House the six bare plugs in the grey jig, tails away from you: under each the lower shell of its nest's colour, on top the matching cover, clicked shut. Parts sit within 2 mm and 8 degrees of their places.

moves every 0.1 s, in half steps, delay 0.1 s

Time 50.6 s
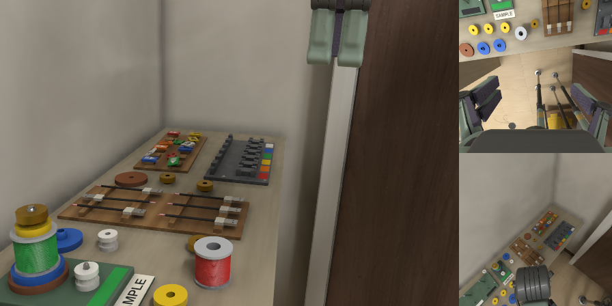C518 R527506352500600500529500596120e587474291

hold
B505498500
B516492500
B529485500
B536481500
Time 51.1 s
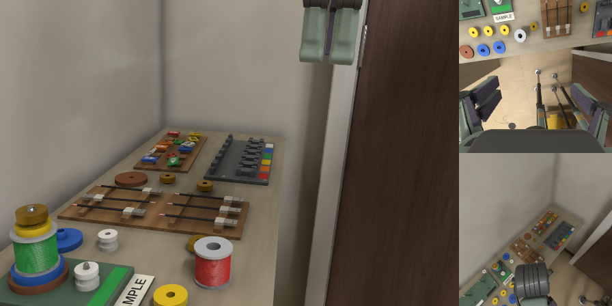C518 R523506356500600500529500596120e583475295

B533483500
B521490500
hold
hold
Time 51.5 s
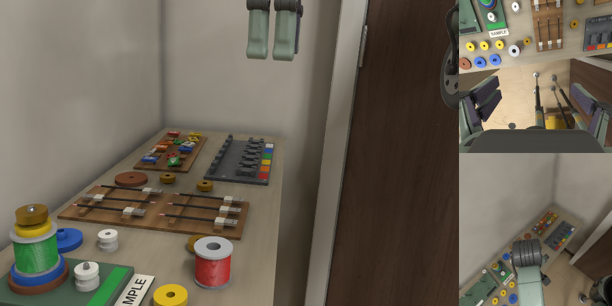C518 R514507364500600500529500596120e575474303

hold
hold
hold
hold
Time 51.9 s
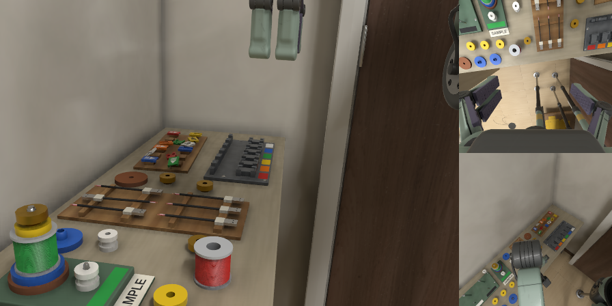C518 R515506364500600500529500596120e575474303

R499500502
R494504515
R487508533500498500500
R477512557500496500500
R466518581500494500500e415496528
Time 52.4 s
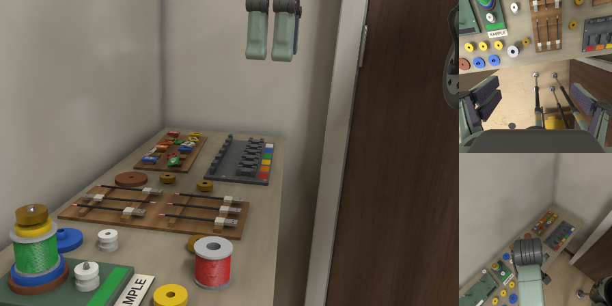C518 R514507368500600500528500596120e570472305

R458524602500494500500e394494541
R451530617500494500500e392482557
R450530621502494501500e392482569
R451532624502494501500e385504574
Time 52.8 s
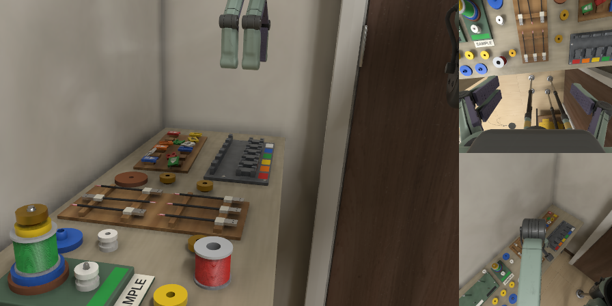C518 R506512386501600500525500597120e553470312

R450532621502492501500e390510582
R449536623501492503500e389528591
R450534621501492503500e402528593
R450538621502494501500
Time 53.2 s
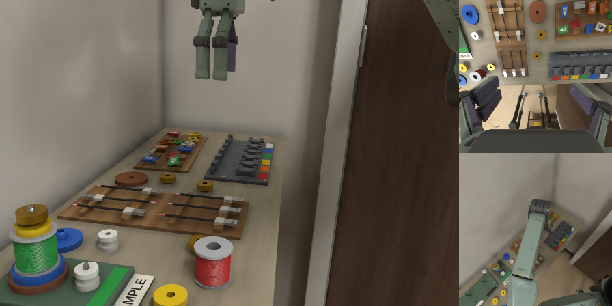C518 R495519414501600499519501598120e525474334

R450538621502492501500
R450540621502492501500
R450540621502492504500
R451542617503494502500
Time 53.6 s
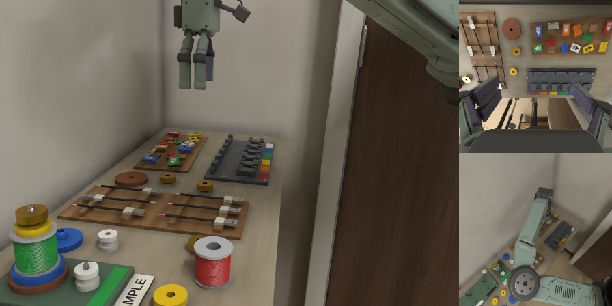C518 R485527439501600499514501599120e512476357

R457538601503494502500
R464530580
R476520552501496503500
R485512529
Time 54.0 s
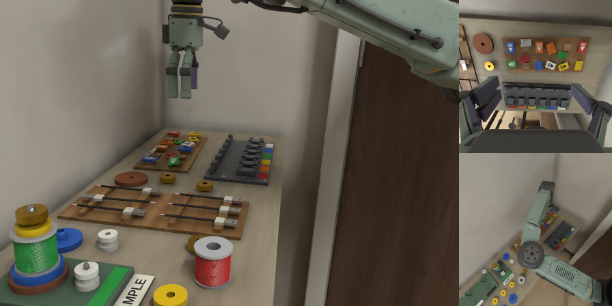C518 R477534458501600500511500599120e507480374

R492504512
hold
hold
hold
